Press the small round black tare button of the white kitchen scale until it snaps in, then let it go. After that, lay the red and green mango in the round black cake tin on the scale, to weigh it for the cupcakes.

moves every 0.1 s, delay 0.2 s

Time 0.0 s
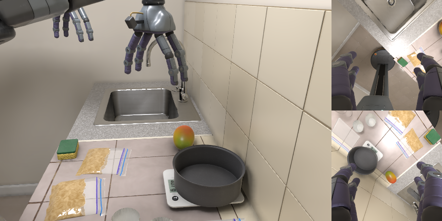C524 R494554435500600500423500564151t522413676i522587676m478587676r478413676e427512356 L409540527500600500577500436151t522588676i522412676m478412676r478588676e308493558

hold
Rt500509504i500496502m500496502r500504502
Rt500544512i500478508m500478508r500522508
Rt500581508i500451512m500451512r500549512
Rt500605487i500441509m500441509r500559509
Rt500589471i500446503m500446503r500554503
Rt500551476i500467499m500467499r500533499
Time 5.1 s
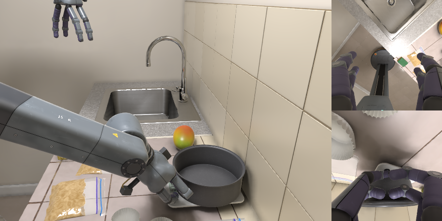C524 R508631397543586528445500584000t500501675i522514630m478513630r478487630e401519335 L408540527500600500577500436151t522588676i522412676m478412676r478588676e309493558

R493476499498498501500
R490466500497495501500t500499500e484490496
R489462504495491503500t500500499e487492497
R489463507494489504500t500501499e491491499
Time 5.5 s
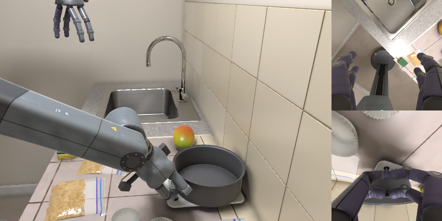C524 R506624397541587527443501582000t500499677i522514630m478513630r478487630e396515334 L409540527500600500577500436151t522588676i522412676m478412676r478588676e309493557

R490468508494488505500e496492501
R492472507494489504500e498494501
R494479505495492503500 L500500500
R495485503497495502500
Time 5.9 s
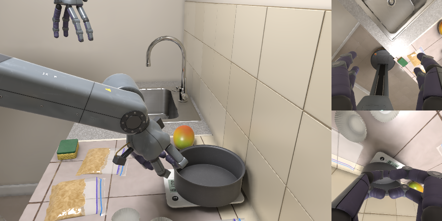C524 R501609399532591525431504572000t500500676i522514630m478513630r478487630e393512334 L409540527500600500577500436151t522588676i522412676m478412676r478588676e309493557

R497492501
R499497501500499501500
hold
hold
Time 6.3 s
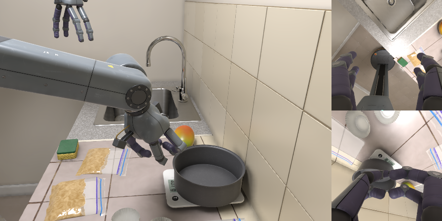C524 R499604400528593524426505567000t500500676i522514630m478513630r478487630e393511334 L408540527500600500577500436151t522588676i522412676m478412676r478588676e308493558

Rt500499501i500500501
Rt503487505i500504513m500504513r500496513
Rt509460509i500523536m500524536r500476536
Rt515435505i500554544m500555544r500445544
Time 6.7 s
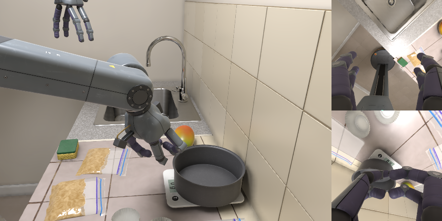C524 R499604400527593524426505567000t501497678i522515633m478514633r478486633e393511334 L409540527500600500577500436151t522588676i522412676m478412676r478588676e308493558

Rt515437497i500566529m500567529r500433529
Rt510456493i500549510
Rt507475492i500524499m500524499r500476499
Ri500508499
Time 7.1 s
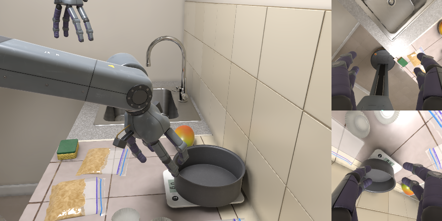C524 R499604400527593524426504567137t518424681i522580677m478580677r478420677e393511334 L409540527500600500577500436151t522588676i522412676m478412676r478588676e308493558

hold
hold
hold
R502500509499498500500t500515500i500491500m500491500r500509500
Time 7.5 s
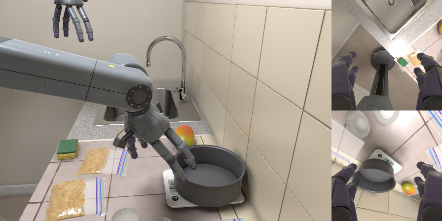C524 R499604400527593524426505567151t522413676i522588676m478587676r478413676e393511334 L408540527500600500577500436151t522588676i522412676m478412676r478588676e308493558

R505500520498496501500t500514500i500488500m500488500r500513500
R509500532496494502500t500511500i500489500m500488500r500512500
R512500540495492503500t500505500i500489500m500489500r500511500
R512500547495491504500t500504500i500489500m500488500r500512500e542515518
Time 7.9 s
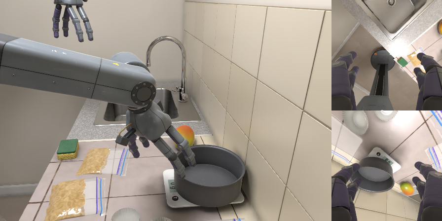C524 R500604406525594523423505564133t522426676i522578676m478577676r478423676e401511337 L408540527500600500577500436151t522588676i522412676m478412676r478588676e308493558

R513500549495491503500t500504500i500489500m500488500r500512500e544520522
R513499549494490503500t500506500i500491500m500496500r500505500e544524525
R513499550494490503500t500507500i500496500m500495500r500504500
R513499550495491503500i500501500m500499500r500501500
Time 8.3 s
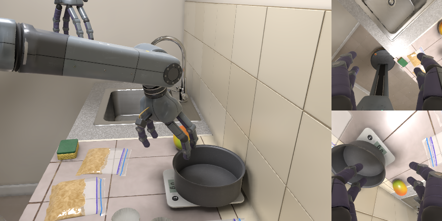C524 R507604429516597518414505550112t522432676i522563676m478563676r478437676e420520346 L409540527500600500577500436151t522588676i522412676m478412676r478588676e308493558

R513500550494491503500t500505501i500487500m500485500r500515500
R513500550494490502500t501500500i500498500m500498500r500502500
R513502550494490502500t500505500i500492500m500492500r500508500
R512505549494490503500t500502500i500504500m500506500r500494500
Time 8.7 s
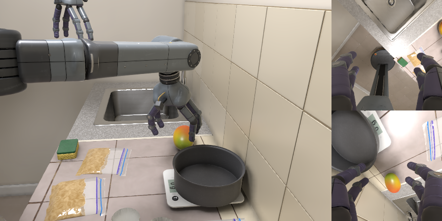C524 R512604451509599511407504536098t522438676i522556676m478555676r478446676e437535363 L409540527500600500577500436151t522588676i522412676m478412676r478588676e308493558

R512508549495490503500t500501500
R512512544495491502500m500505500
R510515538495492501500
R507514528496493501500
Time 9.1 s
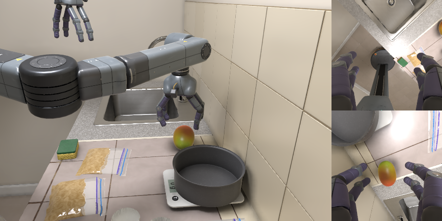C524 R518608471501600504402500522100t522440676i522559676m478560676r478441676e449550387 L409540527500600500577500436151t522588676i522412676m478412676r478588676e308493558

R504510517498495500500
R502505507499498499500
R501501501
hold
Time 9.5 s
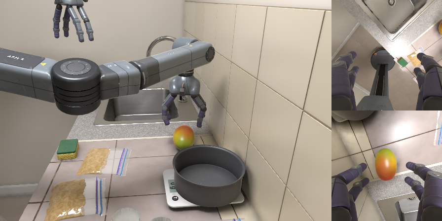C524 R520613480500600500401500515101t522440676i522559676m478560676r478440676e451553399 L409540527500600500577500436151t522588676i522412676m478412676r478588676e308493558

hold
R501511498500499500500t500506500i500497500m500497500r500504500
R502522497500498500500t500507500i500496500m500496500
R502531497500498500500m500496500r500504500
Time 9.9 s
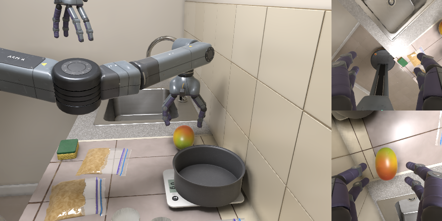C524 R520613480500600500401500514100t522440676i522559676m478560676r478440676e451553399 L409540527500600500577500436151t522588676i522412676m478412676r478588676e308493558

R501535497501498500500t500502500i500496500m500496500r500505500
R500530498i500496500m500496500
R500521499i500496500m500496500r500505500
R500510500t500503500i500496500m500495500r500505500
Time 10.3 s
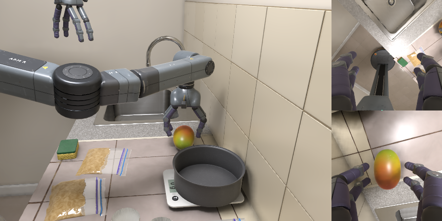C524 R521628478500600500401500511089t522446676i522554676m478554676r478446676e450557399 L409540527500600500577500436151t522588676i522412676m478412676r478588676e308493558

Rt500504500i500495500m500495500r500505500
Rt500504500m500495500r500505500
Rt500504500i500495500m500495500r500505500
Rt500505500i500495500m500495500r500505500
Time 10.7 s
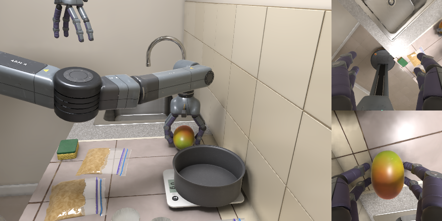C524 R521631478500600500401500511080t522450676i522549676m478549676r478452676e450558399 L409540527500600500577500436151t522588676i522412676m478412676r478588676e308493558

Rt500505500i500495500m500500499r500501500
Rt500505500i500495500
Rt500500499i500499500m500499500
Rt500503499i500494499m500492500r500507499
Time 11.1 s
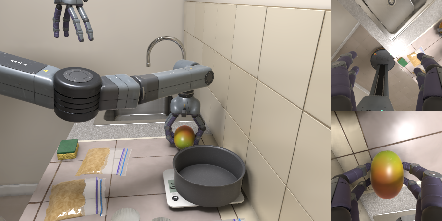C524 R521631478500600500401500511072t522455676i522546676m478548676r478453676e450558399 L409540527500600500577500436151t522588676i522412676m478412676r478588676e308493558

Rt500507499i500488498m500487499r500513498
Rt500511499i500485497m500485498r500516498
hold
hold
hold
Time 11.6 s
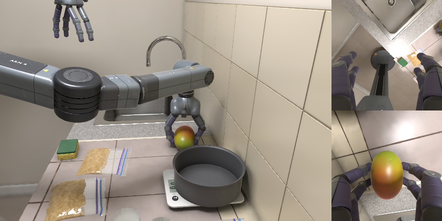C524 R521631478500600501401500511067t522457676i522543676m478544676r478456676e450558399 L409540527500600500577500436151t522588676i522412676m478412676r478588676e308493558

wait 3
R499498500
hold
hold
R500487499
R501475495
R502464486
